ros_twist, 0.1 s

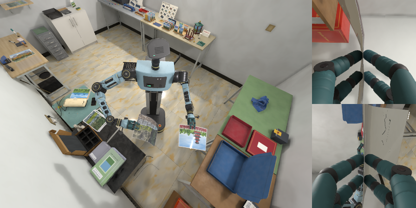R 468 -130 327, 11 97 -24, -2 -24 -97, 0, tips 18 -7 132, 19 9 133, -19 7 133, -19 -9 132. L 427 371 216, 100 0 -3, 3 0 100, 0, tips 19 6 133, 19 -9 132, -19 -10 132, -19 5 132. Base. Camera 779 -13 1224, -51 3 -86, -1 100 4

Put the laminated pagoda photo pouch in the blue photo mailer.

right_twist: {linear: {x: 0.000, y: 0.000, z: 0.000}, angular: {x: 0.00, y: 0.00, z: 0.00}}
right_gripper: {position: 0.000}
right_thumb: {thumb_x: 0.000, thumb_y: 0.000, thumb_z: 0.000}
right_index: {index_x: 0.000, index_y: 0.000, index_z: 0.000}
right_middle: {middle_x: 0.000, middle_y: 0.000, middle_z: 0.000}
right_ring: {ring_x: 0.000, ring_y: 0.000, ring_z: 0.000}
left_twist: {linear: {x: 0.000, y: 0.000, z: 0.000}, angular: {x: 0.00, y: 0.00, z: 0.00}}
left_gripper: {position: 0.000}
left_thumb: {thumb_x: 0.000, thumb_y: 0.000, thumb_z: 0.000}
left_index: {index_x: 0.000, index_y: 0.000, index_z: 0.000}
left_middle: {middle_x: 0.000, middle_y: 0.000, middle_z: 0.000}
left_ring: {ring_x: 0.000, ring_y: 0.000, ring_z: 0.000}
cmd_vel: {linear: {x: 0.018, y: 0.040}, angular: {z: 0.08}}
